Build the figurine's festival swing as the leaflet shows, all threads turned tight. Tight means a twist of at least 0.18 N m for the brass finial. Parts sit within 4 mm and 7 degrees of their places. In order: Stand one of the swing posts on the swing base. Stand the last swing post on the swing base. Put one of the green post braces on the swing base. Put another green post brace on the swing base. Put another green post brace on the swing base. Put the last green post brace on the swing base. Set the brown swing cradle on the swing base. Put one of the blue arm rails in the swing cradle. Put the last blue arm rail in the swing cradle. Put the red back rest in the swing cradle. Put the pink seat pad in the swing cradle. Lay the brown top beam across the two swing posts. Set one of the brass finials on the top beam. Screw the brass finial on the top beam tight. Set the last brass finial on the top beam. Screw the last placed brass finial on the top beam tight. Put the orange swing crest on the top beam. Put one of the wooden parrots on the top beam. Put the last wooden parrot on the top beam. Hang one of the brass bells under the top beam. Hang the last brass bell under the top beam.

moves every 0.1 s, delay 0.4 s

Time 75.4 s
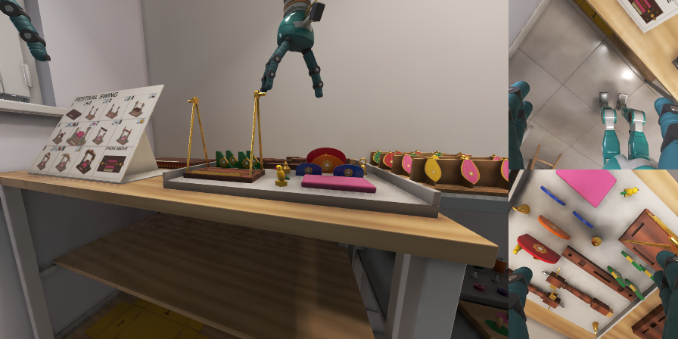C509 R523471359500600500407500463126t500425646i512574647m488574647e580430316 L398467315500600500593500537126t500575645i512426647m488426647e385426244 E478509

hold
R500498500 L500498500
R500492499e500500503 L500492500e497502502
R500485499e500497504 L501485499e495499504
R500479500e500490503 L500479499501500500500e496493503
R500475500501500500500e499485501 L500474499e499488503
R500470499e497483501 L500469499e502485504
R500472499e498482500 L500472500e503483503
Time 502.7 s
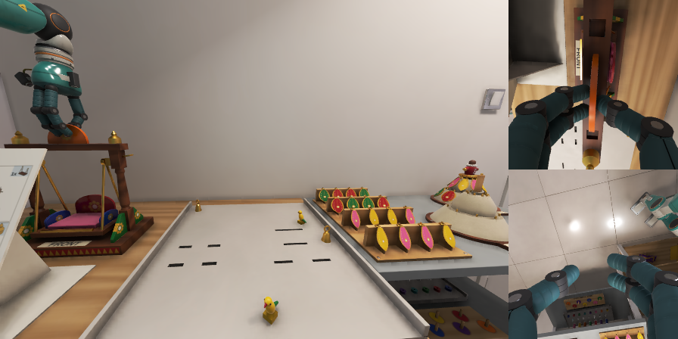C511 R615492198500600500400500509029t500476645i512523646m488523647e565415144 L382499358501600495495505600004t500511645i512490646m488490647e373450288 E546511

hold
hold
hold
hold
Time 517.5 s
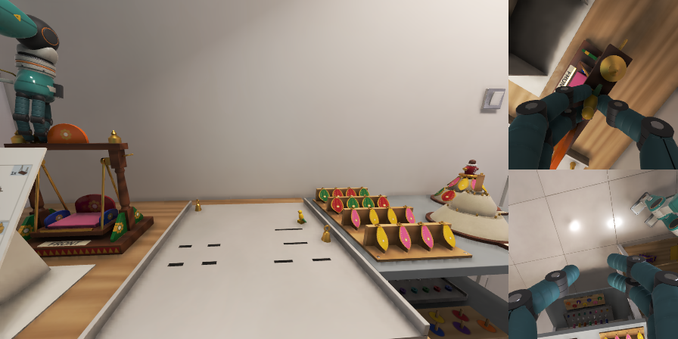C511 R615492198500600500400500509029t500476645i512523646m488523647e565415144 L364503358489599491445501583003t500511645i512490647m488493646e378441289 E546511

Lt500508500i500491500m500486501
Li500493500m500484501
Lm500484501
Lm500488501
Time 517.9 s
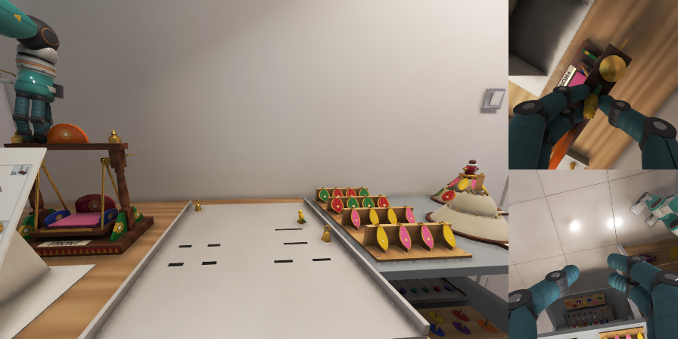C511 R615492198500600500400500509029t500476645i512523646m488523647e565415144 L364503358489599491445501583007t500514645i512487647m488492646e378441289 E546511

hold
hold
L500500500
L500491500m500498502
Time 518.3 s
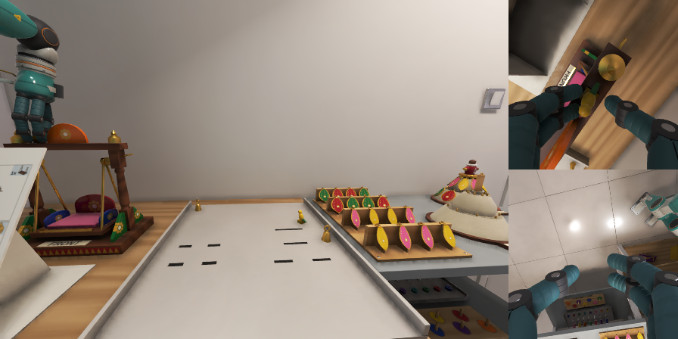C511 R615492198500600500400500509029t500476645i512523646m488523647e565415144 L364503358489599492445501583024t500521645i512480647m488479646e378441289 E546511

L500480500499501500500m500499502
L500471500499504500500m500505500
L503468500499509499500m500506499
L516470497498520498500m500506499e499498497
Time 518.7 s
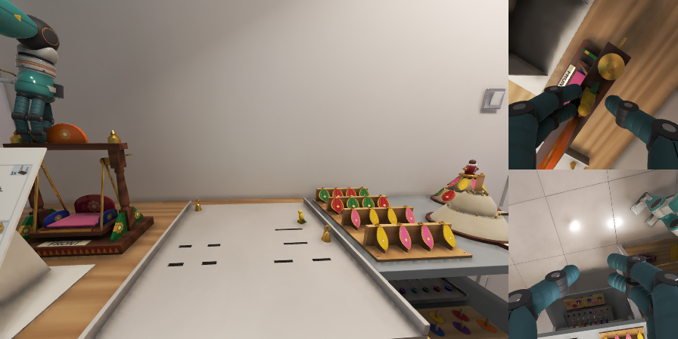C511 R615492198500600500400500509029t500476645i512523646m488523647e565415144 L364502358489599491445501583027t500521645i512480647m488474646e378441289 E546511

L532477495498530497500e497499494
L546488494498535497500e497499493
L553497493497536497500e498500496
L556499493497535497500
